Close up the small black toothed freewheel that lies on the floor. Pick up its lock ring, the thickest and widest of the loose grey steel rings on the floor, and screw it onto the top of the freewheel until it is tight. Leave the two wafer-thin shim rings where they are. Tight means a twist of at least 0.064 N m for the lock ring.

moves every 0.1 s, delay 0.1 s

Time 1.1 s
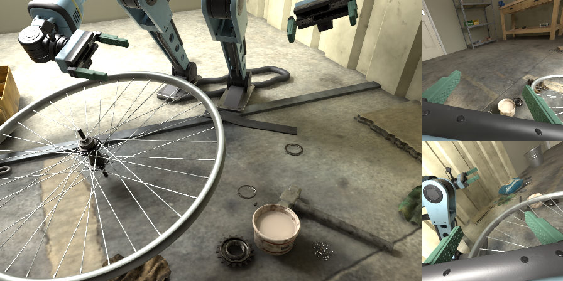C537 R448588447596506474473532409110e412547526 L558562421476511404412539526110e599501522

hold
R500502500 L500502500e506500495
R500508500e498506499 L500508500e514503485
R500513500e497509499 L500512500e517506480
R499512500e498509498 L500512500e515506481
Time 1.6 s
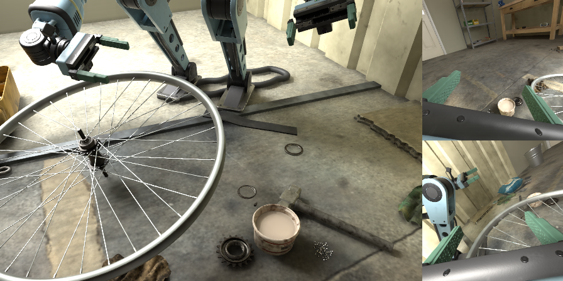C537 R448590447596506474473532409110e412548526 L558564421476511404412539527110e602501519

R500507500e499505499 L500507500e511503486
Le506500493
L500501500
hold
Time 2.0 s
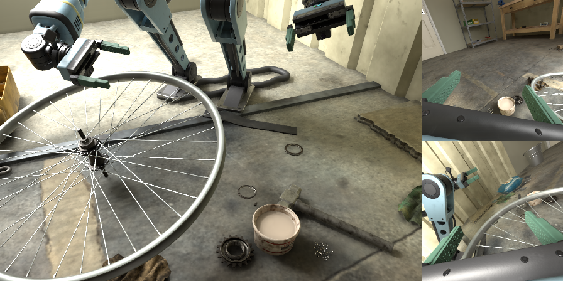C537 R448593447596506474473532409110e411550526 L558567421476511404412539526110e606503513

hold
L497504496502500498496
L494509491504501496485
L490516483506501493500
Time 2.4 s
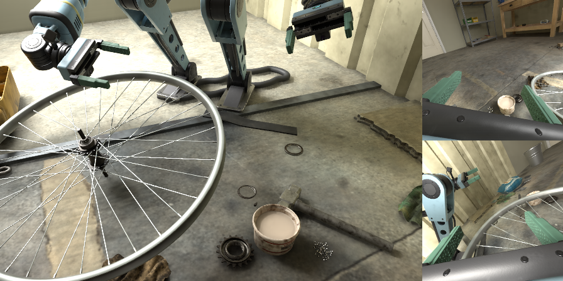C537 R448593447596506474473532409110e411550526 L557568419476513404413540527100e606504513

L487524477509501491485
L485525476510502490500
L486524478510503490500
L487523478510503491500
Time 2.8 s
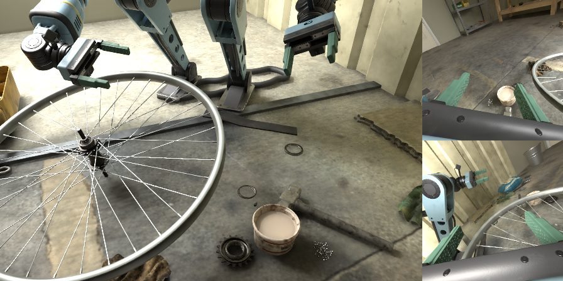C537 R448593447596506474473532409110e411550526 L551578410476529407419547535080e598514515

L490516485506502494500
hold
L499501500501500499500
Le490502505
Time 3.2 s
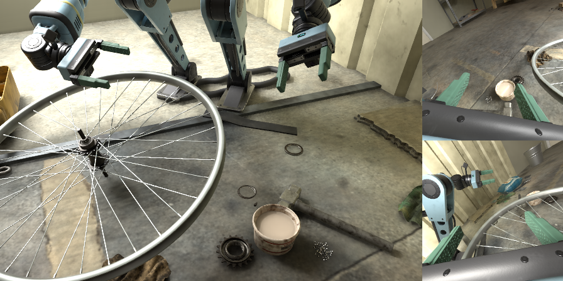C537 R448593447596506474473532409110e411550526 L547583405476537410424550541080e581524519

L499502498501501499484
L492514486505503495500e463521497
L484527474510504490474e433538486
L479537467515505487500e436542471
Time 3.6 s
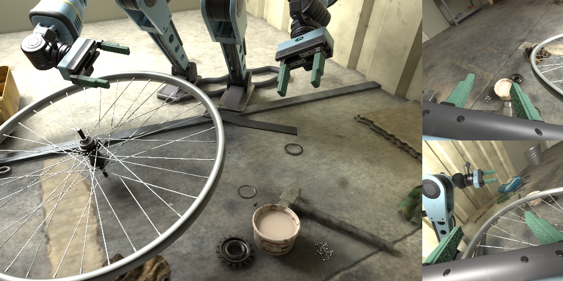C537 R448593447596506474473532409110e411550526 L543589399476545414429552548050e564534517

L478538466516506486483e461535458
L479538465516508486500e472530451
L478538465516509487483e474526446
L477537465516509488500e478521443
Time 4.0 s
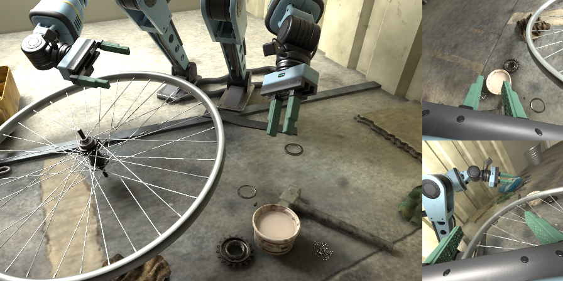C537 R448593447596506474473532409110e411550526 L534604385477566428444552565026e553545503

L477537465515509488489e483516440
L479537467515509489500
L481537470514509491494
L485537475511508494500
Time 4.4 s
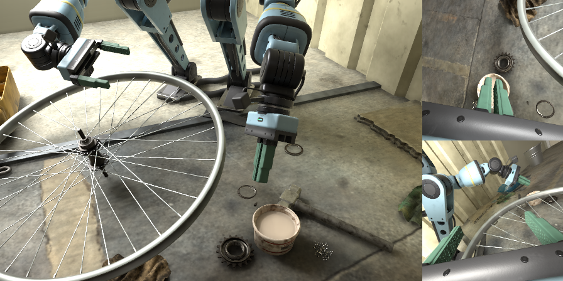C537 R448593447596506474473532409110e411550526 L524620370481584449463542583000e544552476

L489537481507505496500
L492535486504503498500
L496531491
L499522496
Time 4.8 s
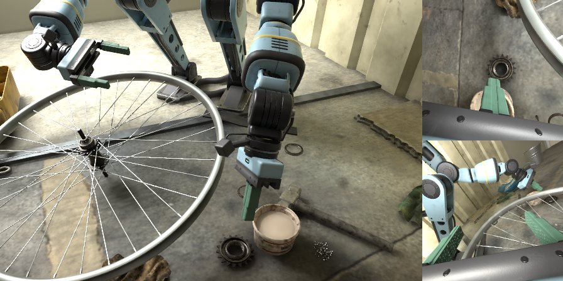C537 R448593447596506474473532409110e411550526 L519638361482589458472536589000e540551452

L499514498
L499507498
L500503500
hold
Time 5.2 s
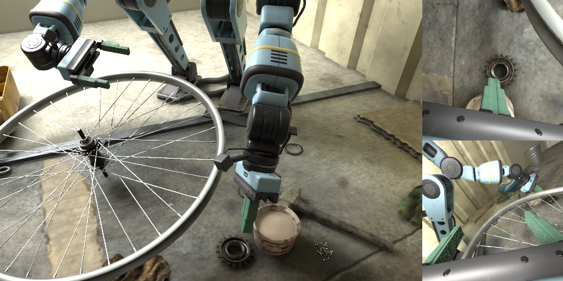C537 R448593447596506474473532409110e411550526 L518642361482589458472536589000e540550448

hold
L496503499500502499500
L492508498500503499500
L490512497501504500500
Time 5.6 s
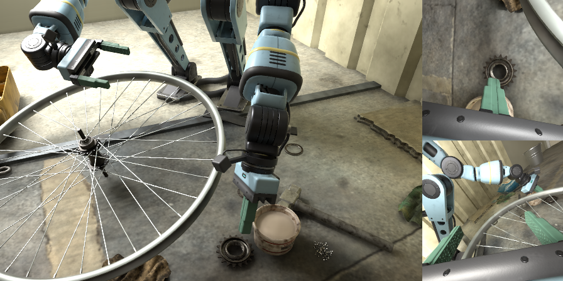C537 R448593447596506474473532409110e411550526 L517643360482589459474536589000e539549445

L489515497501505500500
L492515496500504500500
L497513497
L500509498
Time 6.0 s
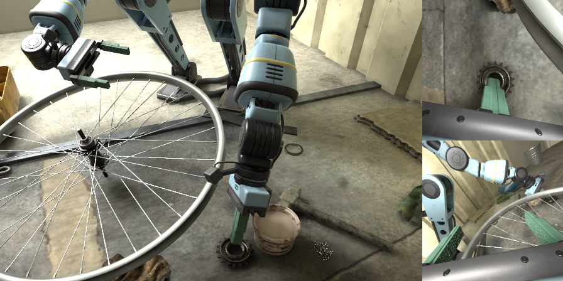C537 R448593447596506474473532409110e411550526 L513649359480589460479536591000e537546436

L500506500
L500504503502500500500
L499502506504501501500
L498502511506501502500
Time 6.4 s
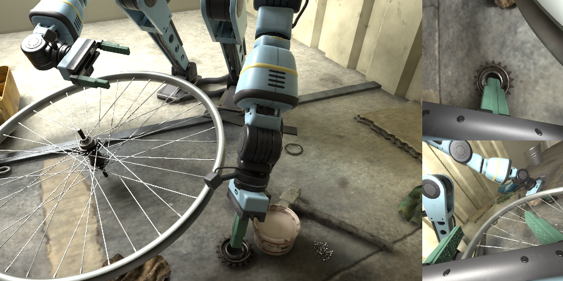C537 R448593447596506474473532409110e411550526 L513651360479590462479534592000e536542428

L498503517508501503500
L498504520509502504500
L498505520509502504500
L498505520509502503500
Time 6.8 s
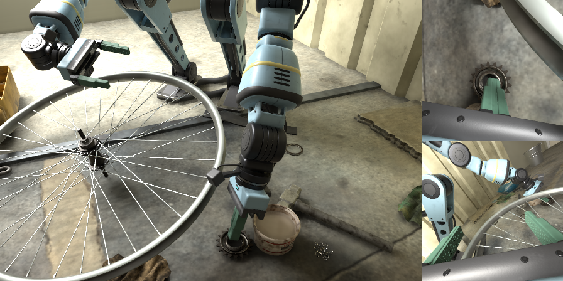C537 R448593447596506474473532409110e411550526 L512652366474592472480523595000e537544432

L498506520509502503500
L499506517508502503500
L500506515506502502510
L500505511
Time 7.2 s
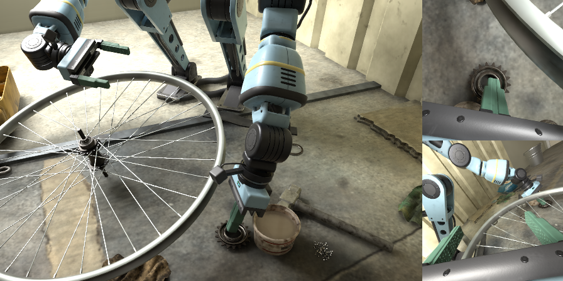C537 R448593447596506474473532409110e411550526 L512652371468593483482512598000e538544432

hold
hold
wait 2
L500503504501500499491
L500500501
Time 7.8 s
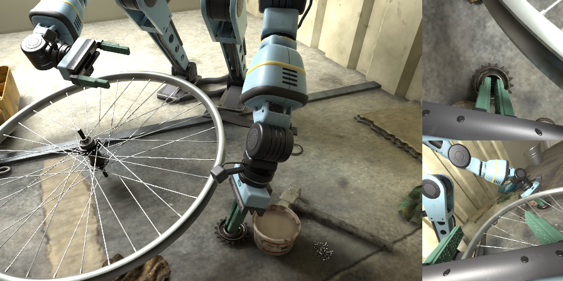C537 R448593447596506474473532409110e411550526 L512652372468593484482511598009e539544433

L501500499500500496500
L501501497498499495500
L499503498
L500505500500500499510
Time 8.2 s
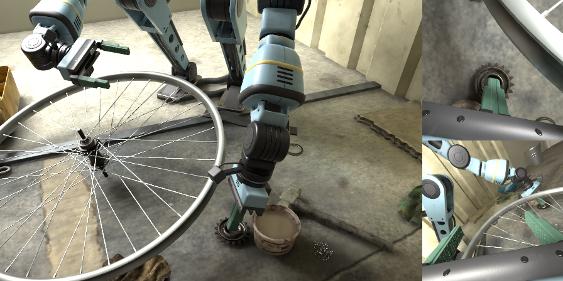C537 R448593447596506474473532409110e411550526 L512652372472595483482512598000e538545434

L500503499500500499500
hold
hold
hold
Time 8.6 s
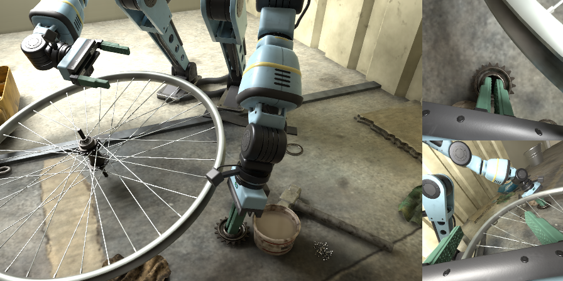C537 R448593447596506474473532409110e411550526 L512654371473595483482512598007e537543431

hold
L500495504
L500489508
L500487510
L500487508
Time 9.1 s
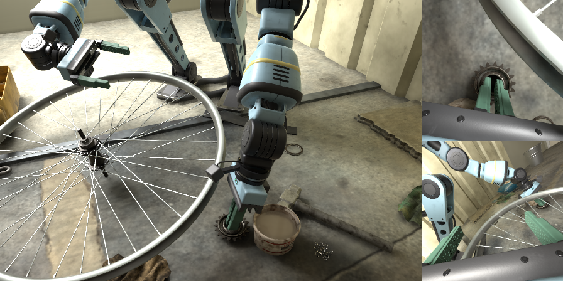C537 R448593447596506474473532409110e411550526 L512651373473595483482512598008e539547439

L501492506
hold
hold
hold
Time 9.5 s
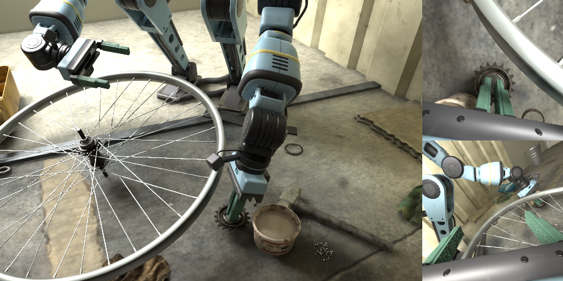C537 R448593447596506474473532409110e411550526 L512648376473595483482512598008e540549446

L502498505500499500500
L505497512500498500504
L509495523500496500500e511507533
L515492530500493500505
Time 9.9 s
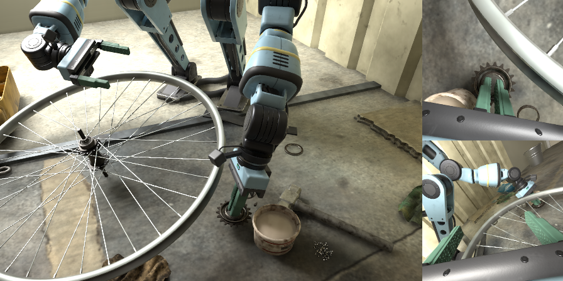C537 R448593447596506474473532409110e411550526 L514647379474595483480512597008e541550450

L524488531500488500500
L532485528500483500500
L540482525500480500500
L544481523500478500500
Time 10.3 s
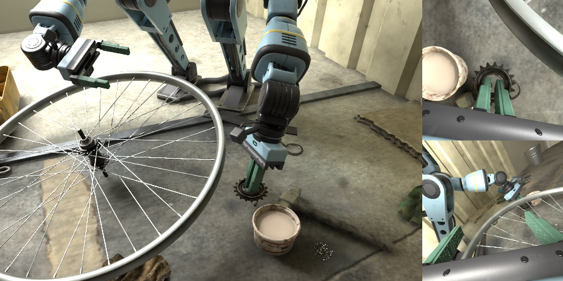C537 R448593447596506474473532409110e411550526 L526642393478595478460512591009e546553470

L546485522499476500500
L547491524499476500500
L547499525500476500500
L546506525500476499500e501495519
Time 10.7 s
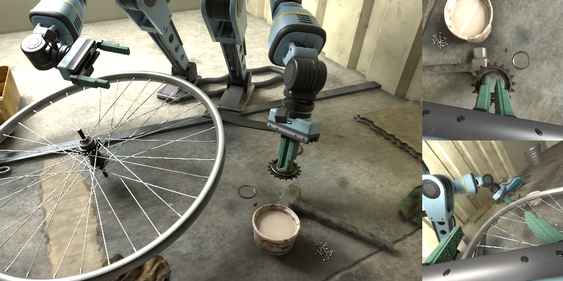C537 R448593447596506474473532409110e411550526 L547637403487595471430512570009e548550487

L543512525500478499500
L539515522499481500500
L528522515499485500500
L518527509500490499500
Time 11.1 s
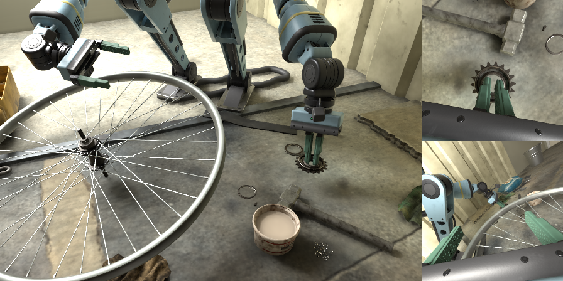C537 R448593447596506474473532409110e411550526 L565643413497595468411512544009e548549493

L510524504500495500500
L505519502500498500500
L501512500
L500506500500500500495
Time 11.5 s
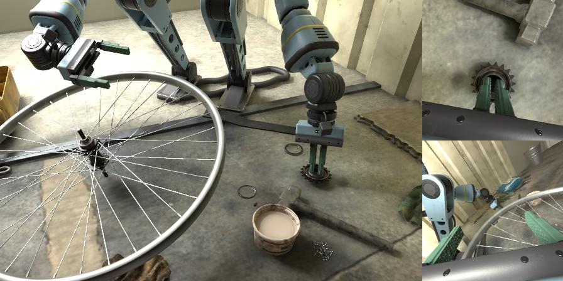C537 R448593447596506474473532409110e411550526 L568653415499595468408512538009e550550488

hold
L500500500
hold
hold
hold
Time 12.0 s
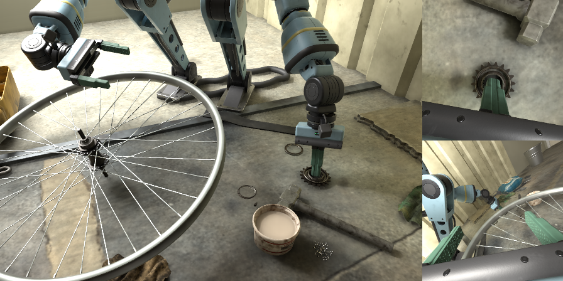C537 R448593447596506474473532409110e411550526 L569654415499595468408512538000e550550487

L500495501
L500489501
L499483503
L498479506500499500515e496495519
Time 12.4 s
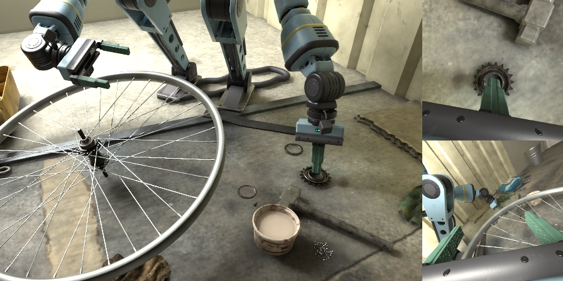C537 R448593447596506474473532409110e411550526 L568649415499595468408512538000e549549491

L496482514499497501500e503492525
L494489521499496503500e510490527
L495495515499497503500e514492519
Le516495507
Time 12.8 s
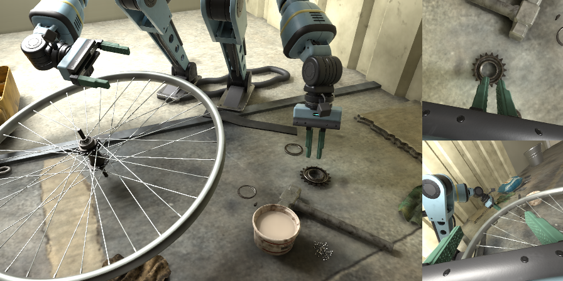C537 R448593447596506474473532409110e411550526 L567644422499595468406510534015e550546499

L499500501500500500523e516497502
L495502513499497502500e508494510
L491504530498493505531e501490521
L488506540498491506500e504486526
